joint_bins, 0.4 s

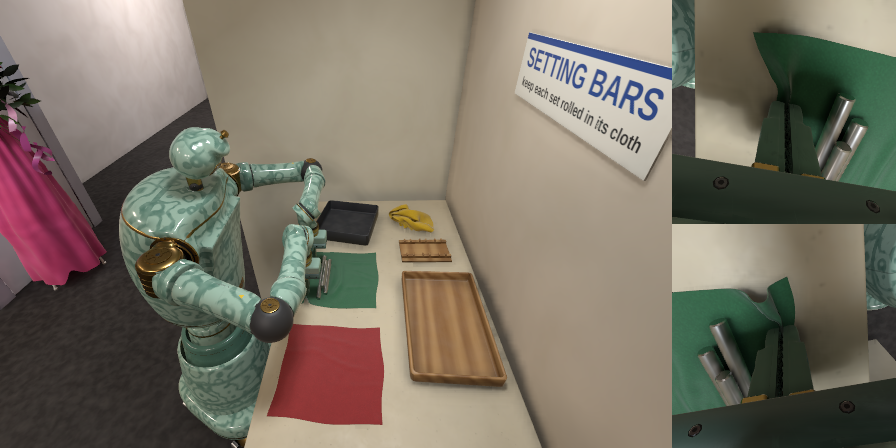R joints 98 28 -91 121 119 -108 40, 401 -75 13, -1 0 -100, -100 4 1, 2. L joints 97 27 -90 119 -131 110 145, 408 67 13, -1 -1 -100, 100 -2 -1, 2. Torso joints 226. Base. Camera 577 -815 786, -7 82 -57, 100 5 -5

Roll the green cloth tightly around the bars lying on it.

128 128 128 126 128 128 126 6 129 127 127 126 129 129 126 0 128 128 128 128
